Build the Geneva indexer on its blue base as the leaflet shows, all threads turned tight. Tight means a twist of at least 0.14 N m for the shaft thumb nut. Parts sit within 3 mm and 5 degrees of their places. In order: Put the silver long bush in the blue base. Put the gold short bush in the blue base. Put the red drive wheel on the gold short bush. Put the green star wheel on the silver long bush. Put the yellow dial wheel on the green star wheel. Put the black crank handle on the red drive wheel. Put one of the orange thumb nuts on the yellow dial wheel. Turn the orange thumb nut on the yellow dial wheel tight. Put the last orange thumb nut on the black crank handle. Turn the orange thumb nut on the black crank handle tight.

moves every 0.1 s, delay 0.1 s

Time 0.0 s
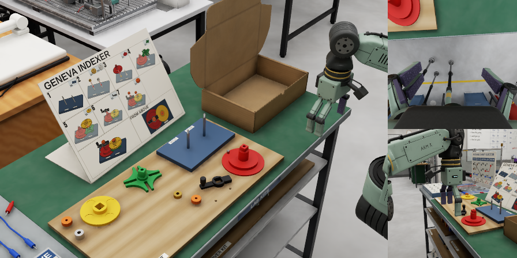C536 R589693521500600500569500572120e671663499

hold
B502503500
B508510500
B517519500
B524527500
B528532500
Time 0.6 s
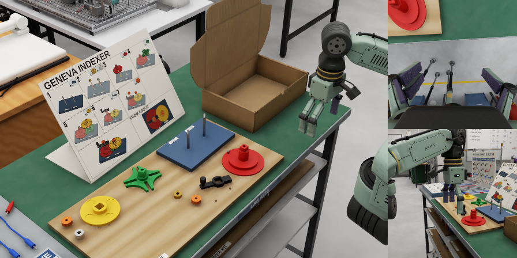C536 R582693521500600500569500572120e666663499

B529534500
B528533500
B524528500
B518522500
B510512500
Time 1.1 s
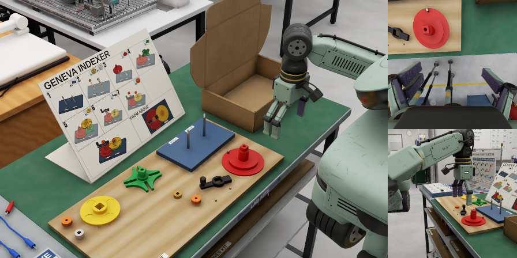C536 R560693519500600500569500572120e643663497

hold
hold
hold
hold
hold
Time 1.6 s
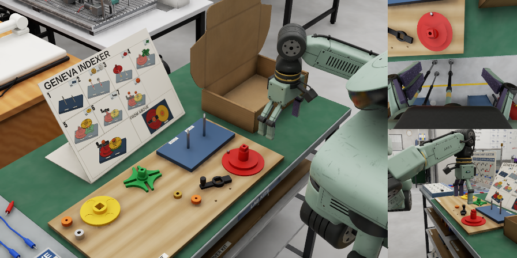C536 R558693518500600500569500572120e640663496

hold
R494501497500500500460
R485502492500500500460
R474503486500500500460
R465503481500500500460e475493520
R457504477500500500460e465500532
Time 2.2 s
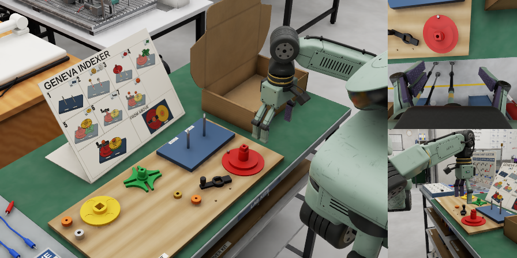C536 R549694514500600500569500572102e633660501

R452505474500500500460e457502536
R452506474500500500460e455493527
R452505474500500501460e455487519
R452504474500500501462e449494522
R451505474e446498521
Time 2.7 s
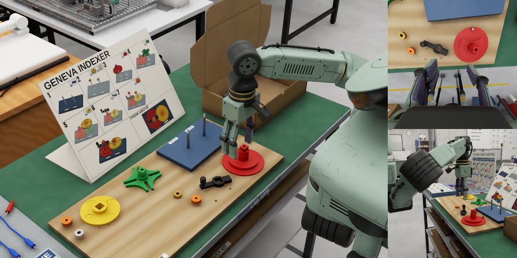C536 R524696500501600500569499572056e607656516

R451506474e442503519
R451505474e441503514
R451505474e438508512
R452505474e442504505
R451505474e444499498
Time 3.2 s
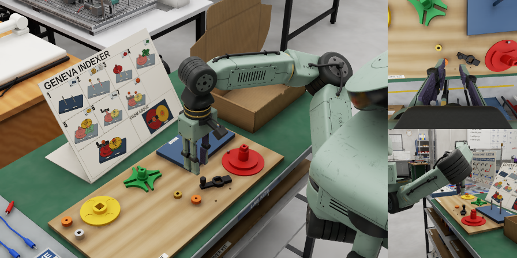C536 R500699487501600500569499572032e580657523

R451505474e441506496
R451505474e443509493
R452506475e449502486
R451505475e451499481
R451505474e452500478
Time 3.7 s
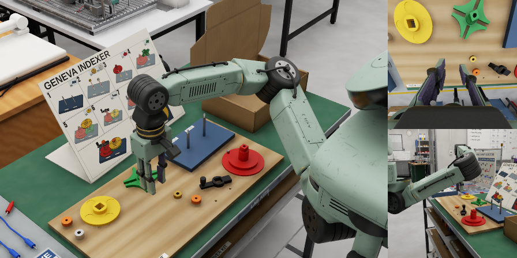C536 R474702473501600500569499572032e549659519

R451505475e454501476
R450505475e455502473
R451505475e458504471
R452507475e459507468
R459513479e467510473
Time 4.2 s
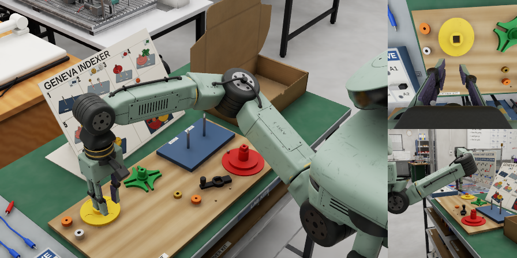C536 R447705458501600500569499572032e522660504

R466518484e475512479
R480519492e486510490
R491517497
R498509501
R500504501
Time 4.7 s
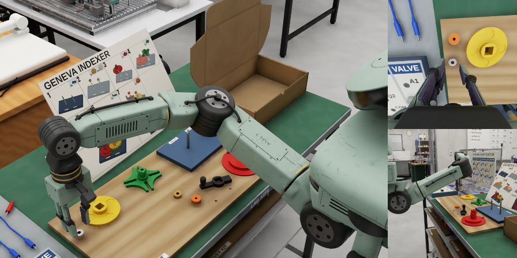C536 R433713450501600500569499572032e510665494

hold
R500500501
hold
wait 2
R500503501
R500507501
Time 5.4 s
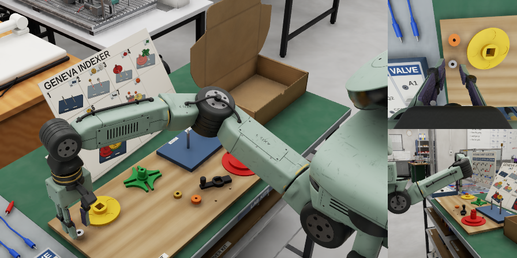C536 R433714450500600500569500572032e510666495

R499511501
R499513501
R500513501
R500509501
R500504500
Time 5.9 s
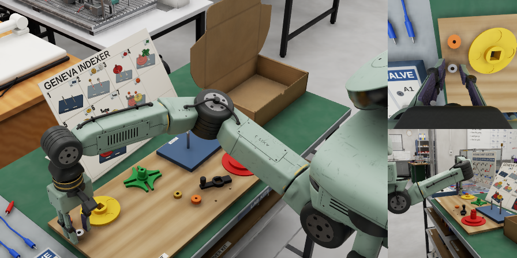C536 R432720451500600500569500572032e510669496

hold
R500500500500500500480
hold
hold
hold
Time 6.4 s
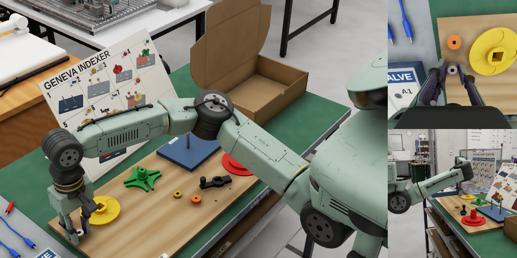C536 R432721451500600500569500572024e510669496

hold
hold
hold
hold
R500493500
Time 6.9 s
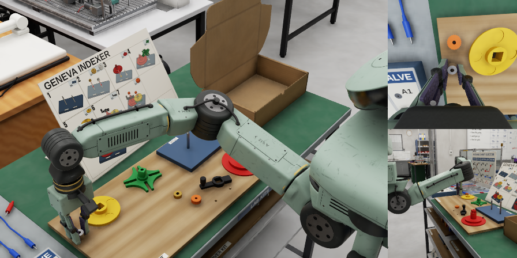C536 R432721451500600500569500572020e510669496

R501484500
R503473502e505485497
R506466507e509482499
R514469519e516485509
R522477529e525489520
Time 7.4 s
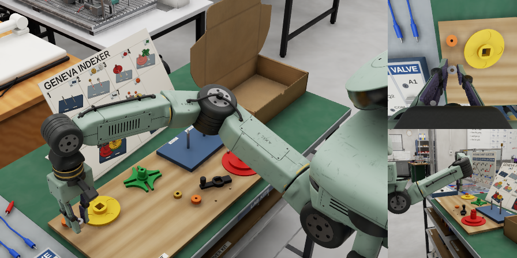C536 R434710452500600500569500572020e512664495

R529484536e532492526
R533489541e537495529
R533493542e537497527
R533493543e539498526
R534493543e539499523
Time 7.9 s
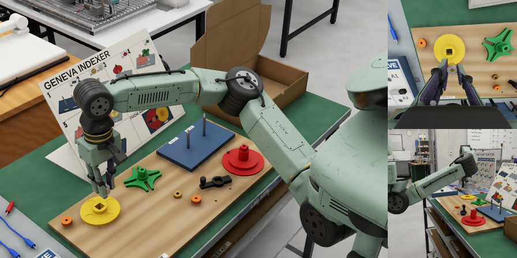C536 R449701472499600500569500572020e529659509

R533493542e538501520
R533493541e538501517
R533492542e538501515
R533493542e538502513
R533493542e537503511
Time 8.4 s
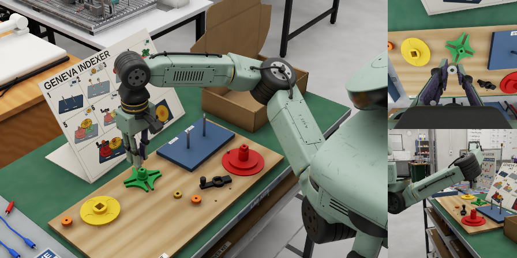C536 R469697497500600500569500572020e555660521

R533493541e535504509
R533493542e534504507
R533493543e533503505
R533494542e531504503
R529501536e527507503
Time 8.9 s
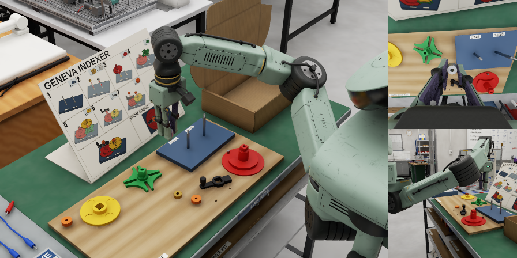C536 R485693518500600500569500572020e571662525

R524509531e523510504
R514514518e515508503
R506515507
R501509501
hold
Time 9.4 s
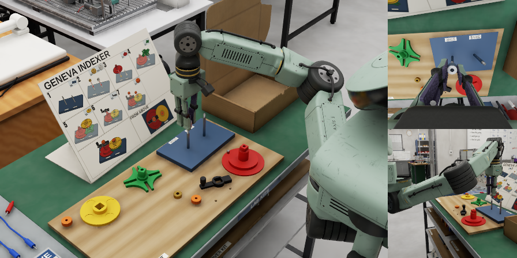C536 R496698531500600500569500572020e581666526

hold
R499501500
hold
R500500500
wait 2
R500502500
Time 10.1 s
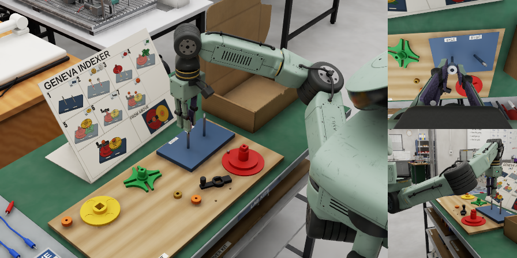C536 R496699531500600500569500572020e581667526

R500504500
R500506500
R500508500
R500510500
R500512500
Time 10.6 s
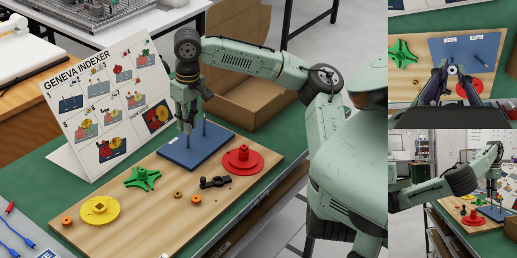C536 R496702531500600500569500572020e582668527

R500516500
R500519500
R500522500
R500523500e504508502
R500519500
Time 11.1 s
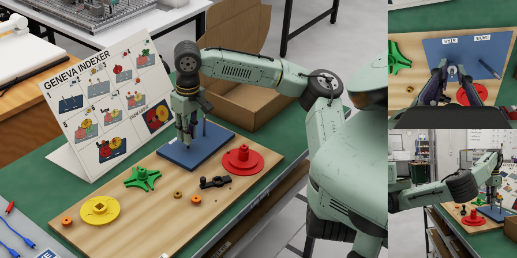C536 R496712531500600500569500572020e583673529

R500513500
R500507500
hold
hold
R500500500500500500511
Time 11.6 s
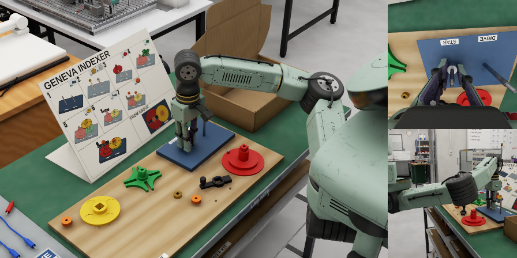C536 R496717531500600500569500572020e584675529

hold
hold
hold
hold
hold
R500494500
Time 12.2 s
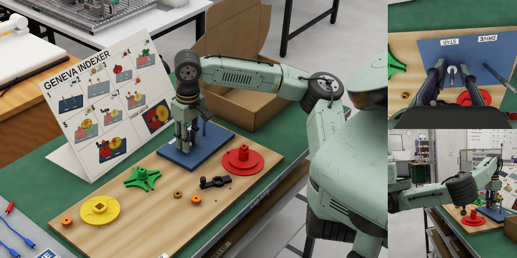C536 R496717531500600500569500572031e584675529

R500485500
R500475500
R500467500
R500461499e494479494
R499461496e494478493
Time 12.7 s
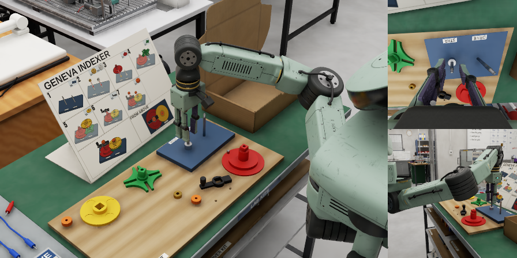C536 R496704531500600500569500572031e583671528

R497471483e494483494
R496483469e494488495
R494498459e495493497
R493512453e494497499
R493519453
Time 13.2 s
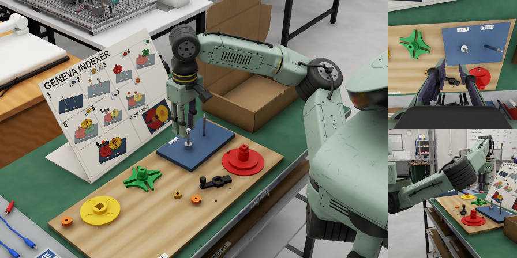C536 R494695517500600501569499572031e579663525

R493520452
R493520452
R494521453e486499499
R495525461e487501500
R496527473e490506502
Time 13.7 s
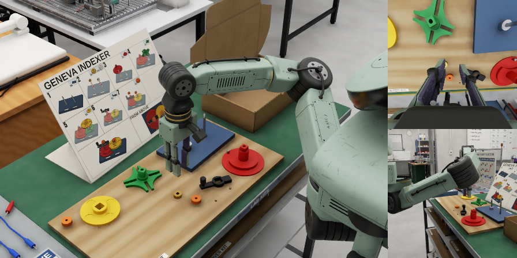C536 R490706491500600501569499572031e573663525

R498524485e494508503
R499517494e499507503
R500508498
R500503500
R500501501
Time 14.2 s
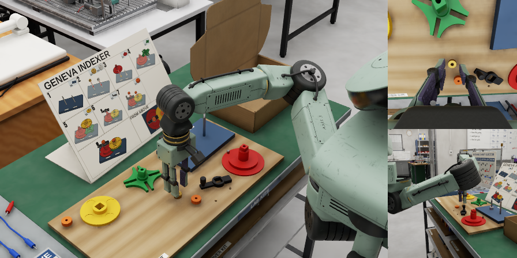C536 R490715486500600500569500572031e570665526

hold
hold
hold
R500505500
R500511500
R500514500
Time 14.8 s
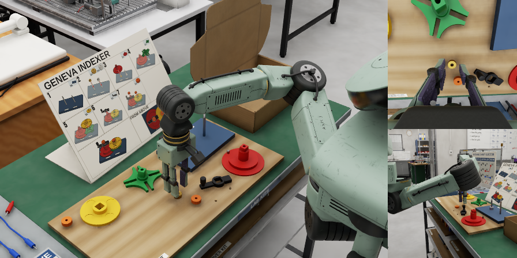C536 R490716486500600500569500572031e570666526

R500512500
R500507500
hold
hold
R500500500500499500481
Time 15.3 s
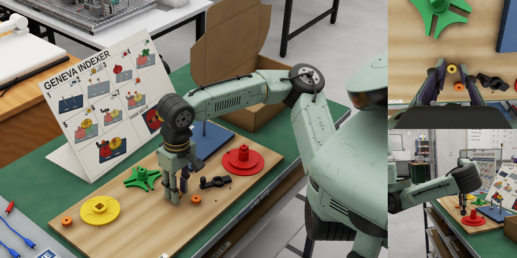C536 R490721486500600500569500572031e570668527

hold
hold
hold
hold
hold
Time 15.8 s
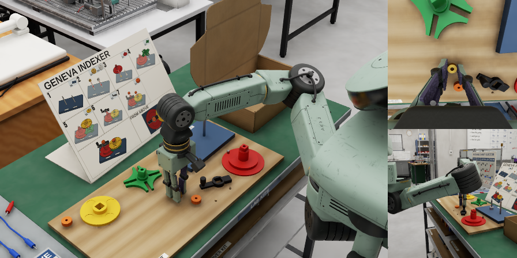C536 R490721486500600500569500573020e570668527

hold
hold
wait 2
R500493500
R500485500
R501474502e503488496
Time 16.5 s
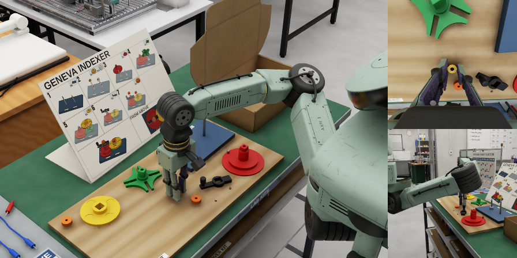C536 R490719486500600500569500573020e570668527

R502467507e506485495
R505466519e513489497
R509470531e517495499
R512477540e521499500
R514484545
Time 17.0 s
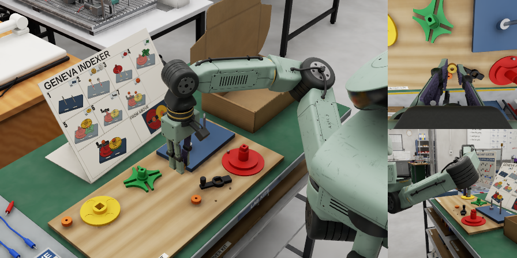C536 R493703496500600500569500573020e575663525

R514486549
R514486549
R515486548e515501499
R515485549e513499498
R515485550e509499499
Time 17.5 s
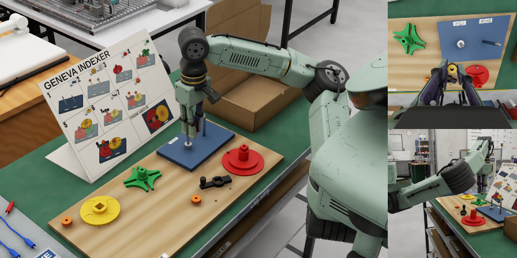C536 R501694522500600500569500573020e584665526

R513488548e506498499
R512496543e508491495
R511504536e508492495
R507510522e506500499
R502513510e505505501
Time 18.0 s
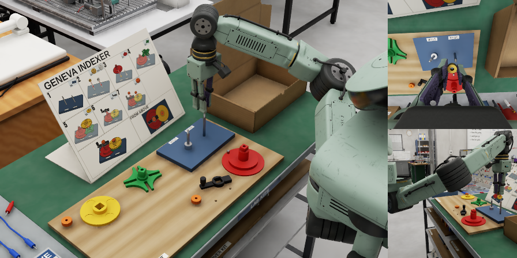C536 R507692545500600500569500573020e589663524

R500510502
hold
hold
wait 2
R500502500
R500505500
